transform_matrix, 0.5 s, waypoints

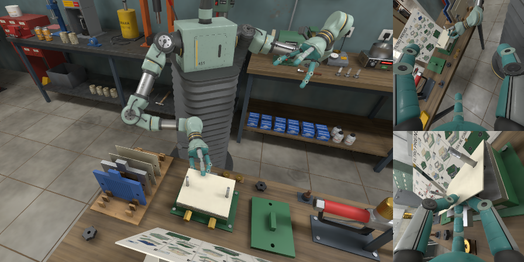R 581 -201 96, 96 -12 -26, -25 8 -97, 0, tips 0 -9 146, 6 4 146, -6 4 146. L 434 219 403, 14 -78 -61, -98 -18 0, 142, tips 0 82 147, 71 -41 147, -71 -41 147. Base. Camera 1038 -381 747, -72 24 -66, 32 95 0
right matrix: -0.139 -0.248 0.959 0.581 -0.989 0.082 -0.122 -0.201 -0.048 -0.965 -0.257 0.096; gripper: 0.000; thumb: 0.000 -0.009 0.146; index: 0.006 0.004 0.146; middle: -0.006 0.004 0.146
left matrix: 0.110 -0.984 0.140 0.434 -0.599 -0.179 -0.780 0.219 0.793 0.002 -0.609 0.403; gripper: 0.142; thumb: 0.000 0.082 0.147; index: 0.071 -0.041 0.147; middle: -0.071 -0.041 0.147
base: 0.000 0.000 0.000

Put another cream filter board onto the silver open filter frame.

right matrix: -0.142 -0.407 0.902 0.581 -0.987 0.121 -0.101 -0.201 -0.068 -0.905 -0.419 0.086; thumb: 0.000 -0.001 0.142; index: -0.004 -0.003 0.140; middle: 0.003 -0.002 0.139
left matrix: 0.110 -0.984 0.140 0.434 -0.599 -0.178 -0.781 0.220 0.793 0.002 -0.609 0.403
